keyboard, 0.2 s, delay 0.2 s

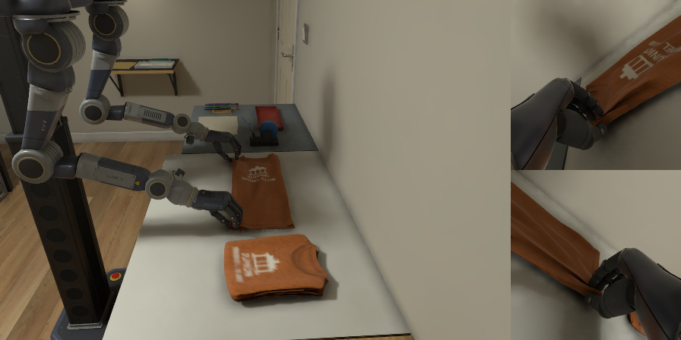R -69 638 878, 42 91 2, 90 -42 6, 10, tips 15 36 124, 21 61 125, 4 61 125, -13 61 122, -28 62 110. L -89 638 1298, 42 91 3, -90 42 -6, 12, tips 15 -35 124, 21 -61 125, 4 -62 125, -13 -63 121, -28 -64 110. Base. Camera 661, 0 47 88, 100 0 0

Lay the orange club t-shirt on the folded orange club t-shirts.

R> a3 r1 j1 z22 thumb 0 -4 0 index 0 4 0 middle 0 4 0 ring 0 5 0 little -1 5 0 L> a3 r1 j1 z20 thumb 0 3 0 index 0 -3 0 middle 0 -3 0 ring 0 -4 0 little 0 -4 0
